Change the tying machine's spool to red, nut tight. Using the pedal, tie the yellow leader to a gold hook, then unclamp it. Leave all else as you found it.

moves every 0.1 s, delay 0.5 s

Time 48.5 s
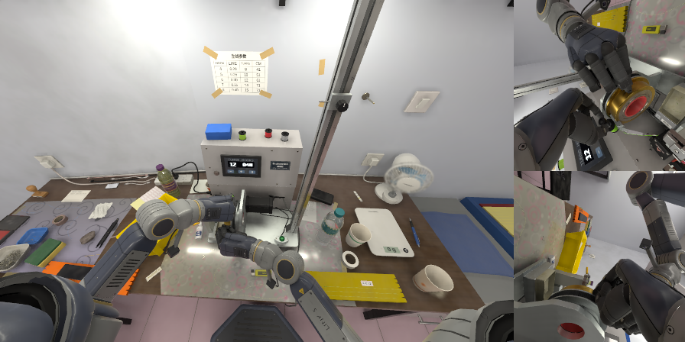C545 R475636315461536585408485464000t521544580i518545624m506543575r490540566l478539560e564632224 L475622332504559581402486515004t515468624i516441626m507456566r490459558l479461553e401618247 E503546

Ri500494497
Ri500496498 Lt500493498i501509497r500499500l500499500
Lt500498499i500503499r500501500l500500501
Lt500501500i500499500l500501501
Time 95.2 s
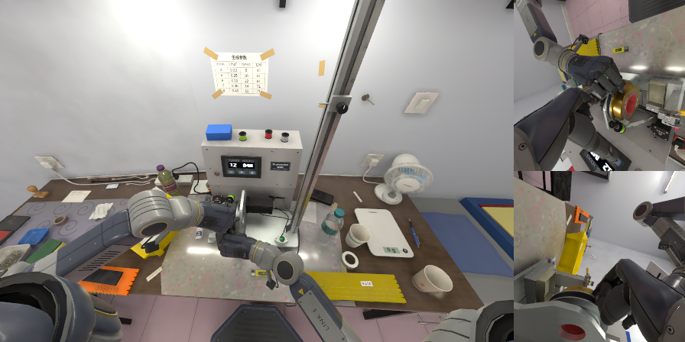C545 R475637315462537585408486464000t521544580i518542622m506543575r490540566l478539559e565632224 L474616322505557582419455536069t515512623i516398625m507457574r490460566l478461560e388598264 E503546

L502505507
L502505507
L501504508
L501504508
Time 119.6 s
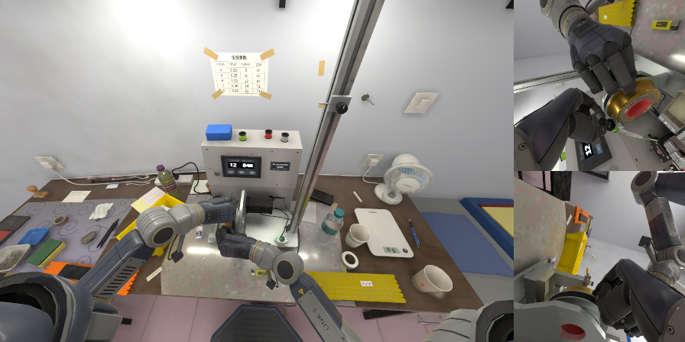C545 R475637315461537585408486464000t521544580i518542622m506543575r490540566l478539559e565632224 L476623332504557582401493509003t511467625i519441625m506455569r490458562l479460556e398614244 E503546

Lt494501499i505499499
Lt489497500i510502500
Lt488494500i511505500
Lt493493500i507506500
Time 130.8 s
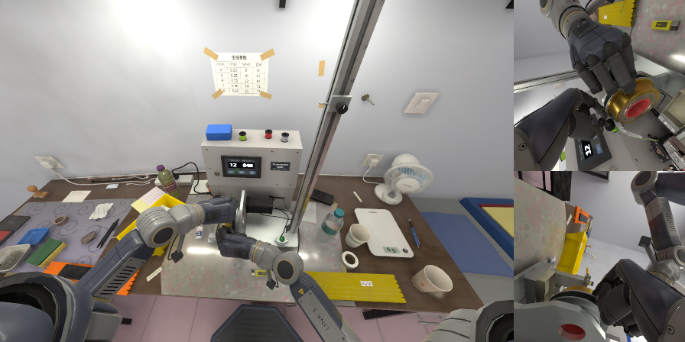C545 R475637315461537585408486464000t521544580i518542622m506543575r490540566l478539559e565632224 L476623332504557582401493509000t506464625i524444625m506455570r490458562l479460556e398614244 E503546

Lt507487496
Lt502500500i500499500
Lt501503500i499496500
Lt500503499i499496499
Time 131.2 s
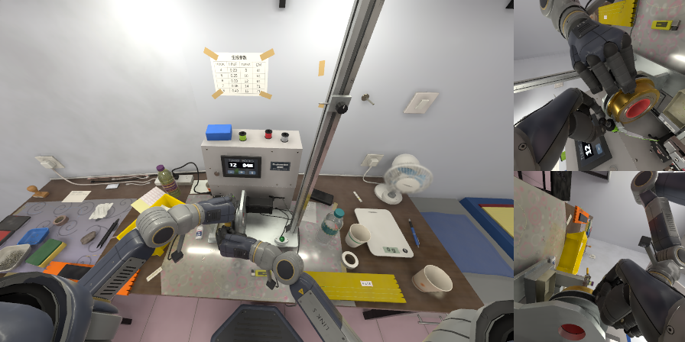C545 R475637315461537585408486464000t521544580i518542622m506543575r490540566l478539559e565632224 L476623332504557582401493509003t511467625i520441625m506455570r490458562l479460556e398614244 E503546

Lt496502499i503497499
Lt491499500i508500500
Lt488495500i511504500
Lt490494500i510506500
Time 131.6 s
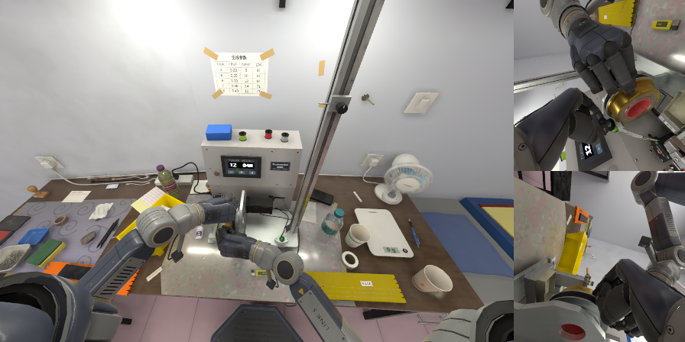C545 R475637315461537585408486464000t521544580i518542622m506543575r490540566l478539559e565632224 L476623332504557582401493509005t515468625i516440625m506455570r490458562l479460556e398614244 E503546

Lt497492499i503507499
Lt504491499i497509498
Lt509489498i494511497
Lt510493499i495508498
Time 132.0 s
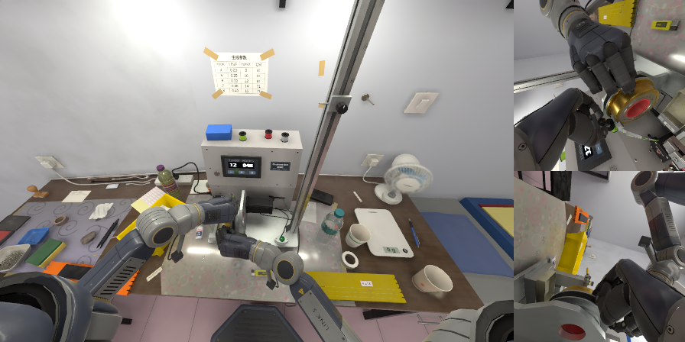C545 R475637315461537585408486464000t521544580i518542622m506543575r490540566l478539559e565632224 L475623332504557582401493509009t511471624i519437625m506455570r490458562l479460556e398614244 E503546

Lt510493499
Lt510493499i497507497
Lt510492498i497508497
Lt510491497i496508496
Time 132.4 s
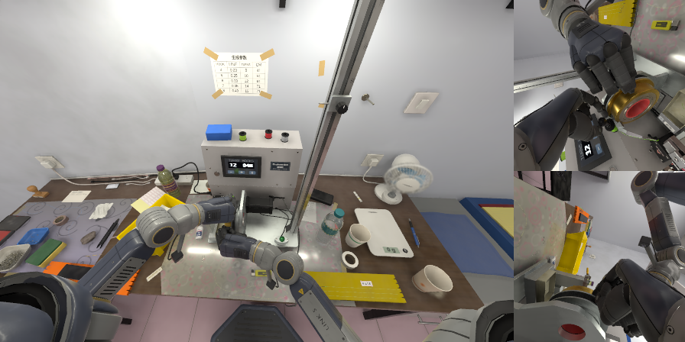C545 R475637315461537585408486464000t521544580i518542622m506543575r490540566l478539559e565632224 L475623332504557582401493509000t503463624i526445624m506455570r490458562l479460556e398614244 E503546

Lt510490497i496509496
Lt509489496i496510496
Lt509488496i498510496
hold
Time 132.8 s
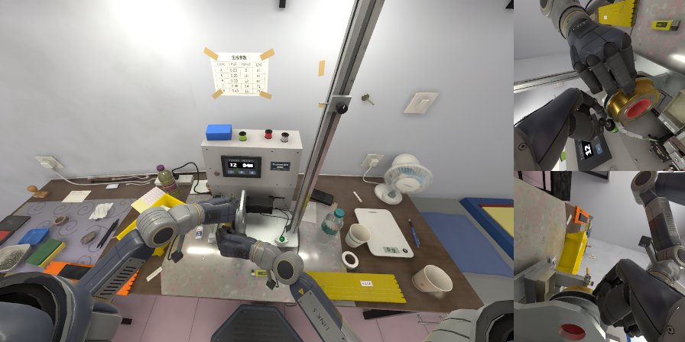C545 R475637315461537585408486464000t521544580i518542622m506543575r490540566l478539559e565632224 L476623332504557582401493510000t506464625i523444625m506455570r490458562l479460556e398614244 E503546

Lt503499500i499500500
Lt502502500i499497500
Lt501503500i499496500
Lt498502499i501497499
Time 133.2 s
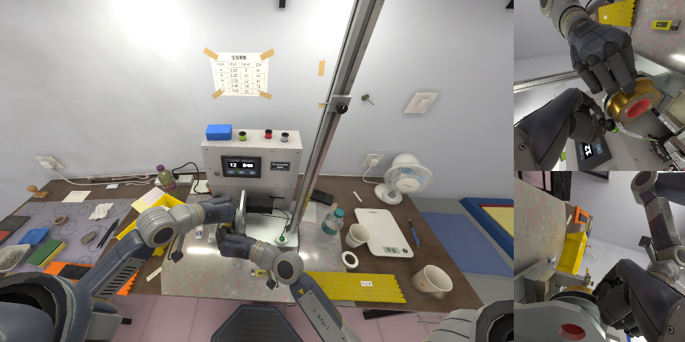C545 R475637315461537585408486464000t521544580i518542622m506543575r490540566l478539559e565632224 L476623332504557582401493510004t511467625i518441625m506455570r490458562l479460556e398614244 E503546

Lt493500499i506499499
Lt489497500i511503500
Lt488494500i511505500
Lt494493500i506507500
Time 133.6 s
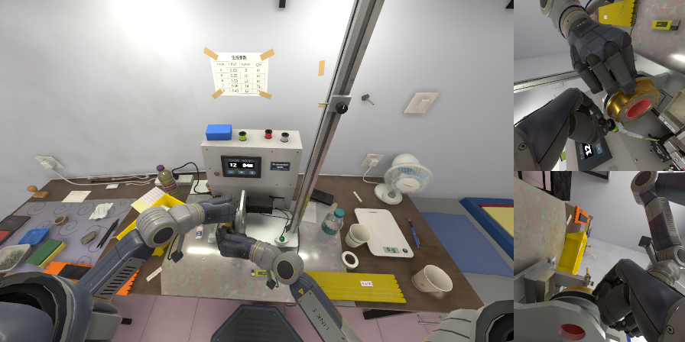C545 R475637315461537585408486464000t521544580i518542622m506543575r490540566l478539559e565632224 L476623332504557582401493509006t515469625i516439625m506455570r490458562l479460556e398614244 E503546

Lt501491499i499508499
Lt508490499i495510498
Lt509490499i494510497
Lt510493499i496507497
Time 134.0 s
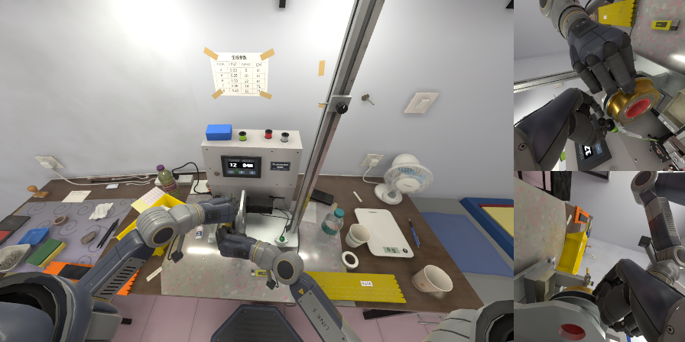C545 R475637315461537585408486464000t521544580i518542622m506543575r490540566l478539559e565632224 L475623332504557582401493509008t509470624i522438625m506455570r490458562l479460556e398614244 E503546

Li497507497
Lt510493498i497507497
hold
Lt509491498i496508497
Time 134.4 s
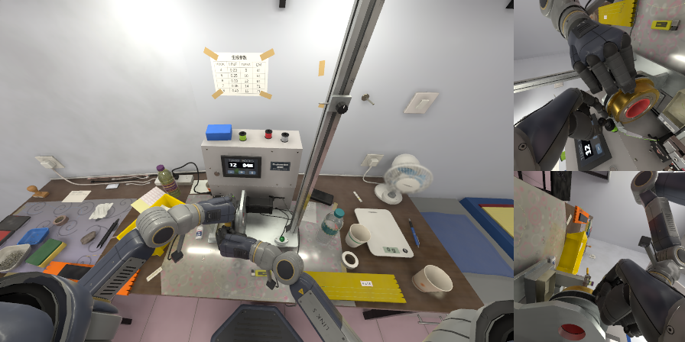C545 R475637315461537585408486464000t521544580i518542622m506543575r490540566l478539559e565632224 L475623332504557582401493509000t504462624i526445625m506455570r490458562l479460556e398614244 E503546

Lt510491497
Lt509490497i497509496
Li498509496
hold
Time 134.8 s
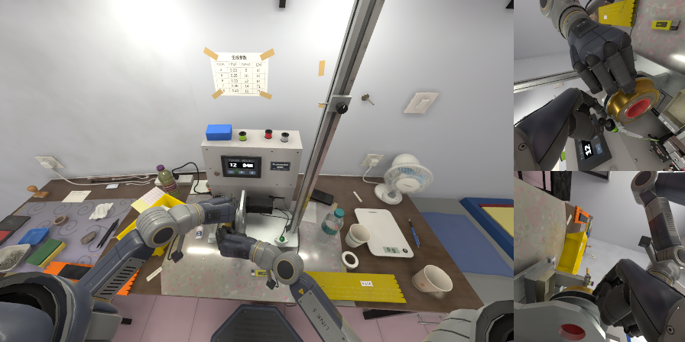C545 R475637315461537585408486464000t521544580i518542622m506543575r490540566l478539559e565632224 L476623332504557582401493509000t506464625i524444625m506455570r490458562l479460556e398614244 E503546

Lt501490497i500508497
Lt498498499i501501499
Lt496503499i502497499
Lt498503500i501497500
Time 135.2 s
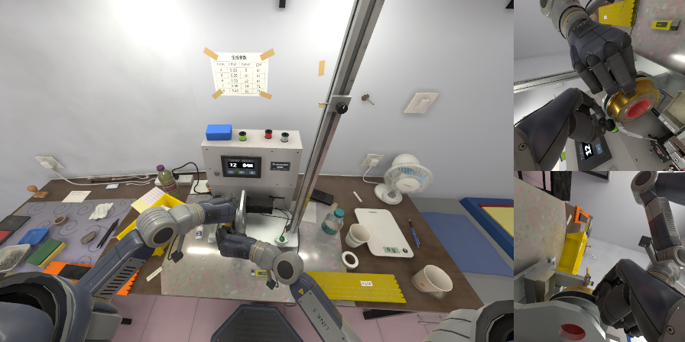C545 R475637315461537585408486464000t521544580i518542622m506543575r490540566l478539559e565632224 L476623332504557582401493510003t511467625i520442626m506455570r490458562l479460556e398614244 E503546

Lt501503500i499497500
Lt504502500i497498500
Lt505502500i496499500
Lt499500500i501500500
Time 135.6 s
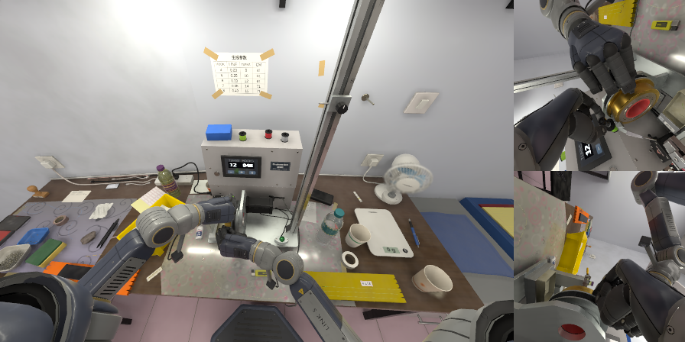C545 R475637315461537585408486464000t521544580i518542622m506543575r490540566l478539559e565632224 L475623332504557582401493509004t511467625i519440625m506455570r490458562l479460556e398614244 E503546

Lt500499500i500500501m500501502r500501501l500500501
Lt502500500i498499500m500501504r500502504l500502503
Li497499500
L501501502r500501503
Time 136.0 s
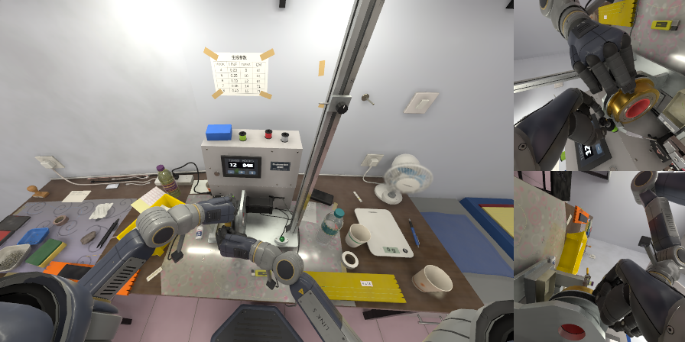C545 R475637315461537585408486464000t521544580i518542622m506543575r490540566l478539559e565632224 L475623332504557582401493509009t511470624i519437625m506455570r490458562l479460556e398614244 E503546

L501502501t501500500i499500500m500500501l501500501
L500502501
hold
hold
hold
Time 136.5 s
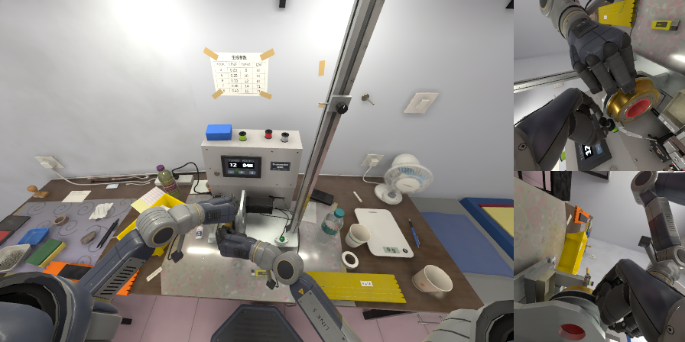C545 R475637315461537585408486464000t521544580i518542622m506543575r490540566l478539559e565632224 L476623332504557582401493509009t514471624i516436625m506457573r490460565l478461559e398614244 E503546

Lt500495500i500504500
hold
Lt500495500i500504500
Lt500498499i500502499
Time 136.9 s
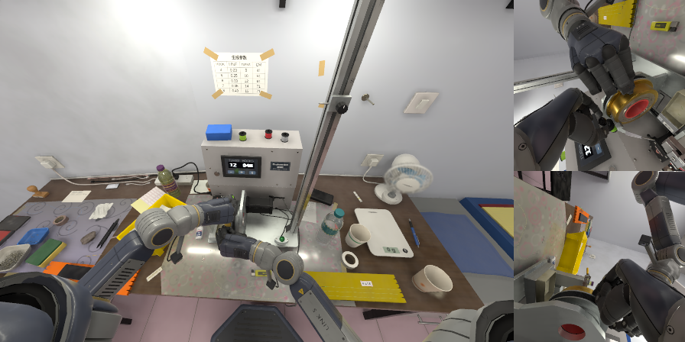C545 R475637315461537585408486464000t521544580i518542622m506543575r490540566l478539559e565632224 L475623331504557582401493509010t515471624i515435625m506457574r490460566l479461560e398614243 E503546

Lt501492497i501508497m500500499r500500499l500499499
Lt501486495i502514495m500500497r500500497l500500497
Lt502483495i503516495l501500497
Lm500500497r500500497l501500497
Lt502484495m500500497r500500497l501499497
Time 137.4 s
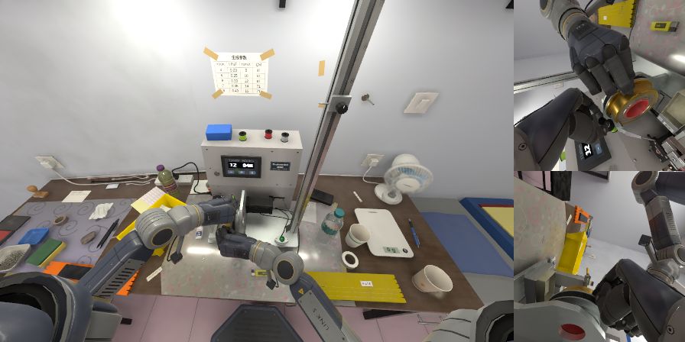C545 R475637315461537585408486464000t521544580i518542622m506543575r490540566l478539559e565632224 L475623331504557582401493509005t515467625i515438626m506457574r490460566l479461560e398614243 E503546

L501502503m500500497
Lm500500497r500500497l500500498
L501501503m500500497l500500498
L502499503499500501500m500500497r500499497l500500498
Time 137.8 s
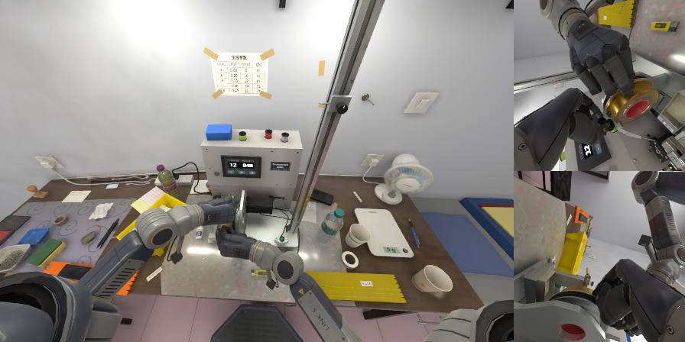C545 R475637315461537585408486464000t521544580i518542622m506543575r490540566l478539559e565632224 L475623331504557582401493509003t515466624i516440625m506456572r490460563l479461557e398614243 E503546

L502498502
L502498500m500500497r500499498l500499499
L501498499
L501499499
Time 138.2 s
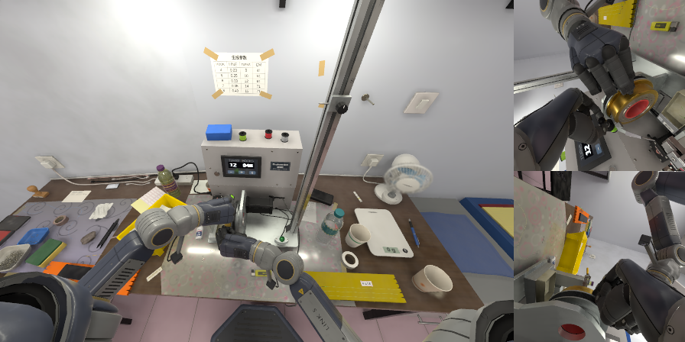C545 R475637315461537585408486464000t521544580i518542622m506543575r490540566l478539559e565632224 L475623331504557582401493509003t515466624i516440625m506456568r490460560l479460554e398614243 E503546

L501498498m500499499r500499499l500499499
L501496496
L501495494
L501494493t503485494r499499499
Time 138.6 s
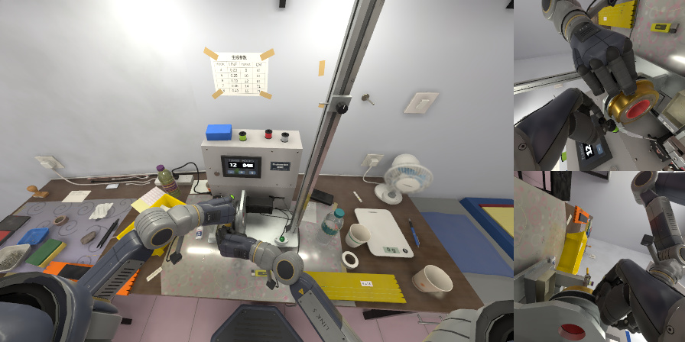C545 R475637315461537585408486464000t521544580i518542622m506543575r490540566l478539559e565632224 L475622330503558582401493509003t515466624i517440625m506456564r490459557l479460552e398614243 E503546

L501495495
hold
hold
hold
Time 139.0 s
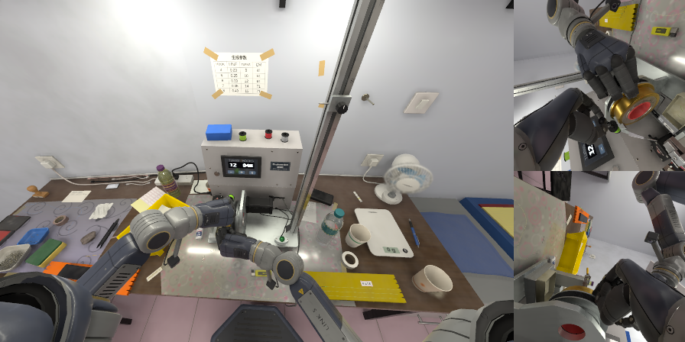C545 R475637315461537585408486464000t521544580i518542622m506543575r490540566l478539559e565632224 L475620328503557582401492509003t515466624i517440625m506455563r490458556l478459551e397614242 E503546

hold
L501497506498498499500
L501491509496496498500
L502483513492494497500
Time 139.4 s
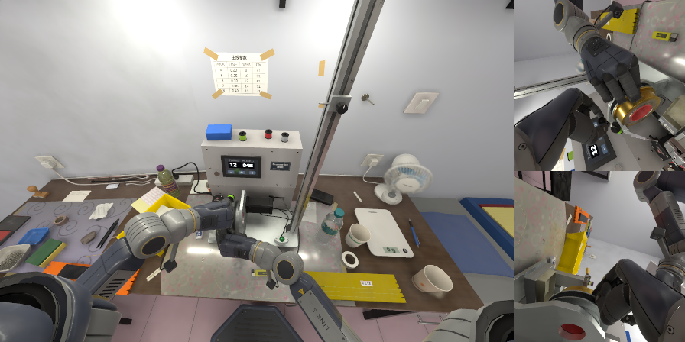C545 R475637315461537585408486464000t521544580i518542622m506543575r490540566l478539559e565632224 L475618325503558582401493509003t516466624i517440625m506455563r490458556l478458551e397613240 E503546

L503476516489492496500
R505502512 L502472519487490495500
R505501509 L502470520487489494500
R504500506 L504470521487489494500
R504499502 L505470521487489494500
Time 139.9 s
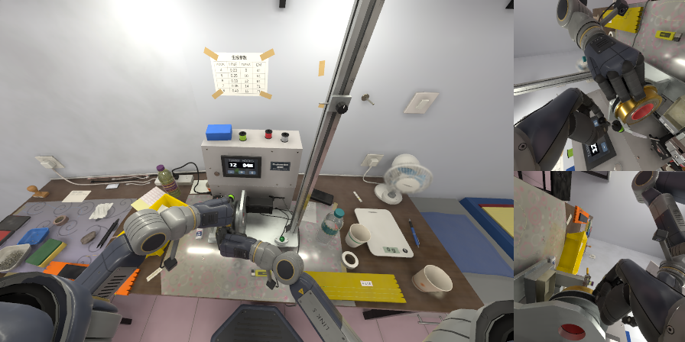C545 R475637315461537585408486464000t521544580i518542622m506543575r490540566l478539559e565632224 L475616326502560580400494507003t516466623i517440625m506455563r490458556l478458551e398614243 E503546

R504497497i501492496 L507471521487489494500
R503496493 L509474520488489494500
R501496493 L512476520488489494500
R501497494i499492496 L514477520488489494500
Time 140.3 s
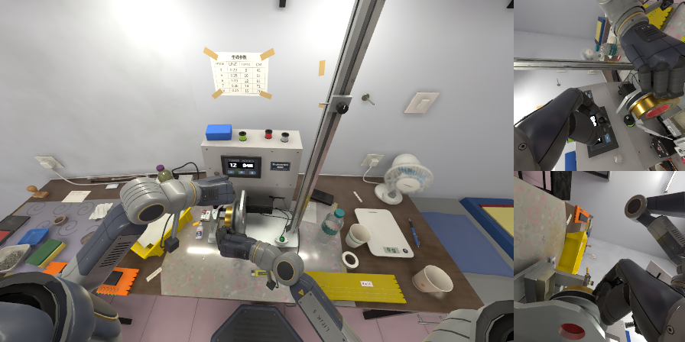C545 R475637314462537585408486465000t521544580i518543622m506543575r490540566l478539559e565632223 L475605332497574568400502493003t516466623i517440625m506455563r490458556l478458551e399611266 E503546

L516479521488489494500
L517482523487489493500
Ri500504502 L518484525487489493500e518477524
Ri499507503 L519485525488489494500
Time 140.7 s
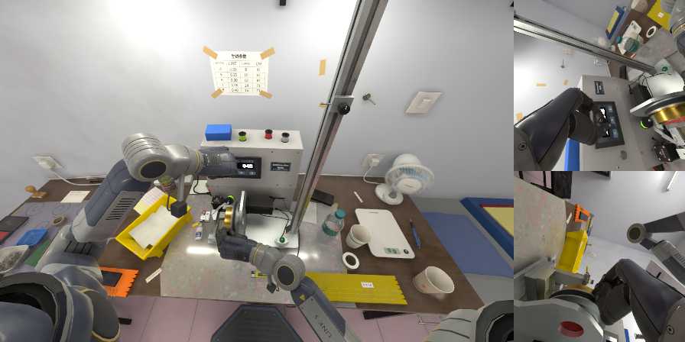C545 R476636312463537586407486466000t521544580i520541622m506543575r490540566l478539559e566631219 L478593339495586550403509476003t516466623i517440625m506455563r490458556l478458551e400598286 E503546

L519485525488490494500
Ri499505502 L519485525488490494500t503485496i502516494r500499500
Ri499503501 L519485527488489494500
Ri499502501 L518487530489490494500
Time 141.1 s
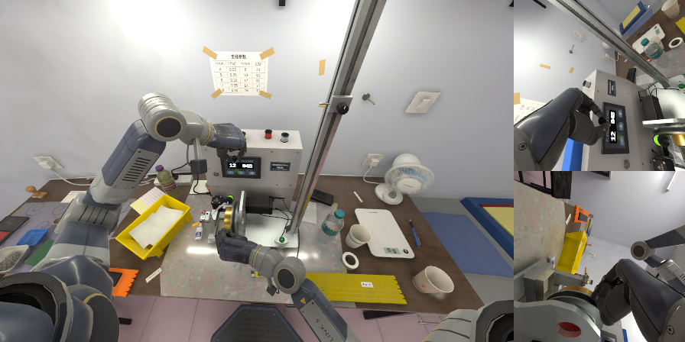C545 R476635311464536586407486466000t521544580i519536620m506543575r490540566l478539559e566631219 L484584349497595531410511458003t516466623i517440625m506455563r490458556l478458551e407587300 E503546

L514496536492493496500
L508505540497496498500
Ri500502501 L503515527500499499500e509499503
L500520509
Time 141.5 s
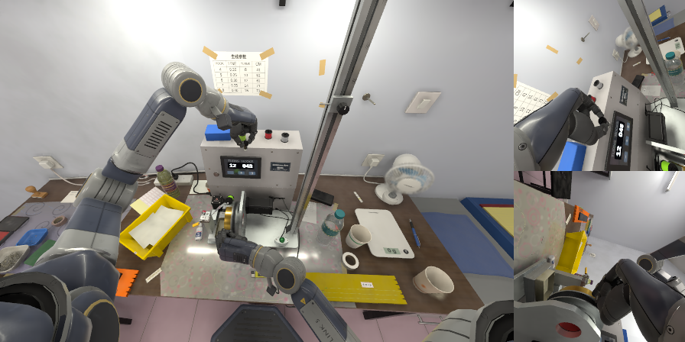C545 R476635311464536586407486466000t521544580i519544623m506543575r490540566l478539559e566631219 L492578360503599512419509442003t516466624i516440625m506455563r490457556l478458551e417577309 E503546

L498518500
L499512498
L500506499
R501500500
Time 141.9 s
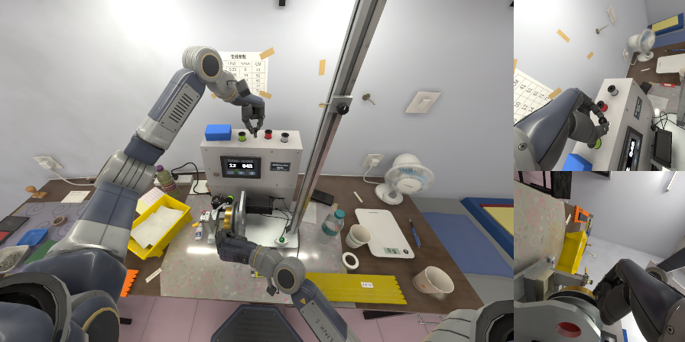C545 R476635311463536586407486466000t521544580i518546624m506543575r490540566l478539559e566631219 L498576375509600499427506432003t517466624i516440625m506455563r490457556l478458551e428570315 E503546

hold
hold
L500500498
hold
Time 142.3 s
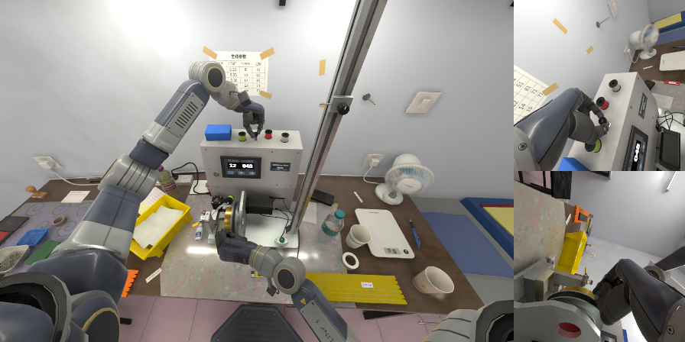C545 R476635311463536586407486466000t521544580i518548625m506543575r490540566l478539559e566631219 L498584378509600499427506432003t517466624i516440625m506455563r490457556l478458551e428574314 E503546

hold
L500501499t501485495
L501503499
L501503499
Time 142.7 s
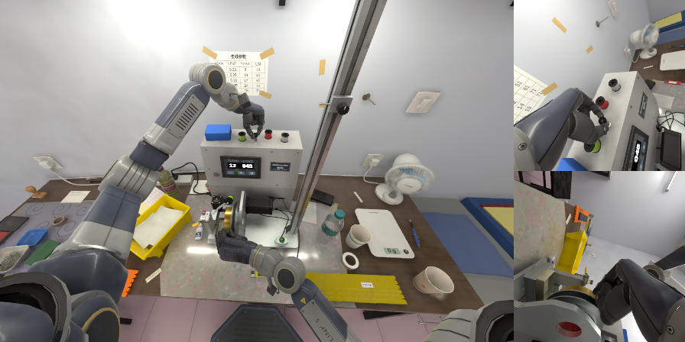C545 R476635311463536586407486466000t521544580i518548625m506543575r490540566l478539559e566631219 L498584378509600500427506432003t517466624i516440625m506455563r490457556l478458551e427574314 E503546

L500503498
L500503498
L500504499
L500499499
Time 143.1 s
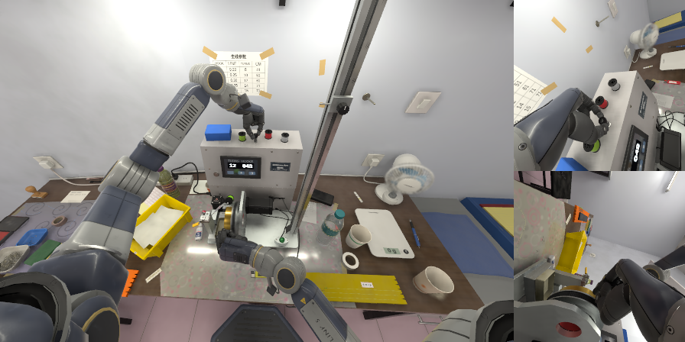C545 R476635311463536586407486466000t521544580i518548625m506543575r490540566l478539559e566631219 L498585378509600500427506432003t517466624i516440625m506455563r490457556l478458551e427575314 E503546

L500499499
hold
hold
hold
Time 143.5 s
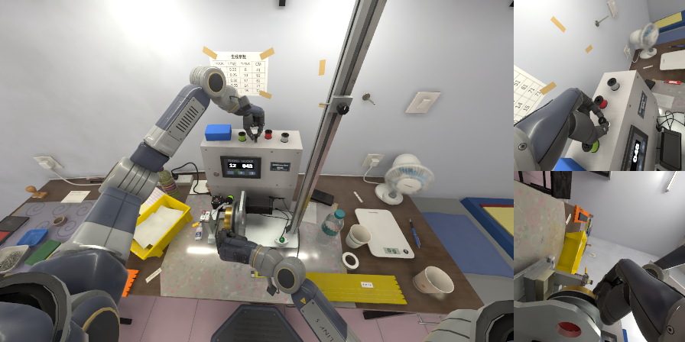C545 R476635311463536586407486466000t521544580i518548625m506543575r490540566l478539559e566631219 L498585378509600500427507433003t516466624i516440625m506455563r490457556l478458551e427576314 E503546

hold
Lt500492497i501509497
Lt500499500i500501500
Lt500501500i500499500
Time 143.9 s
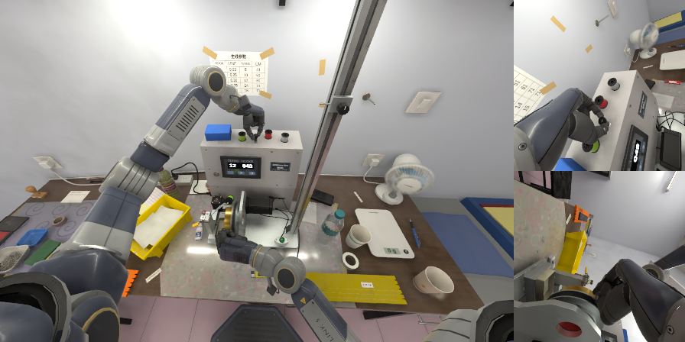C545 R476635311463536586407486466000t521544580i518548625m506543575r490540566l478539559e566631219 L498585378509600500427507432003t516466624i516440625m506455563r490457556l478458551e427575314 E503546

Lt500502500i500497500
Lt500503500i500497500
Lt500506500i500495500m500500502r500501502l500501501
Lt500505500m500501505r500502503l500501504
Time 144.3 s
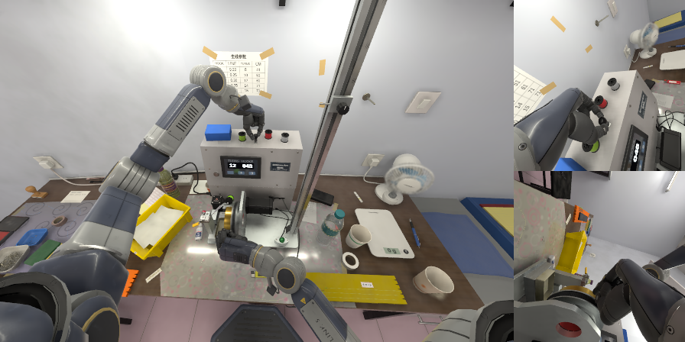C545 R476635311463536586407486466000t521544580i518548625m506543575r490540566l478539559e566631219 L498585378509600500426506433004t516467624i516440625m506455563r490457556l478458551e427575314 E503546

Li499498500m500500506r501503504l500501503
Lt499501500m500500506r500501506l501501505
Lm500500506
Lm500501504r500500504l500500503
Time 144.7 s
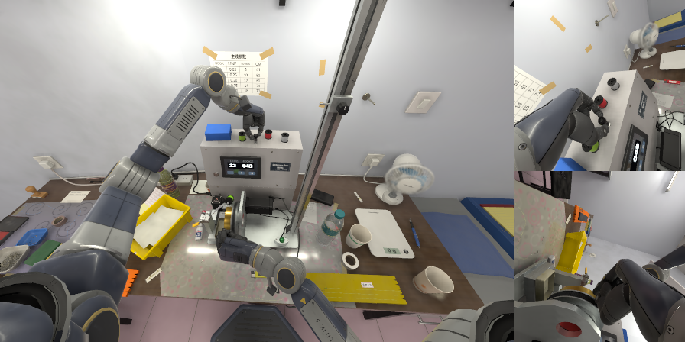C545 R476635311463536586407486466000t521544580i518548625m506543575r490540566l478539559e566631219 L498585378509600500427506432009t516470624i516436625m506455563r490457556l478458551e427575314 E503546

Lm500501503l500500502
Lr500500502
hold
Lr500500501l501500501
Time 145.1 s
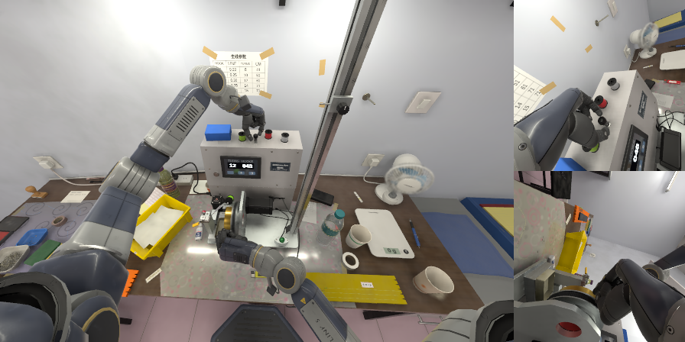C545 R476635311463536586407486466000t521544580i518548625m506543575r490540566l478539559e566631219 L498585378509600500427506432014t515474624i515433625m507456570r490460562l478460556e427575314 E503546

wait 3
Ll500501500
L500499497
L499498495
L499498496
hold
hold
L501491500t500505500i500495500
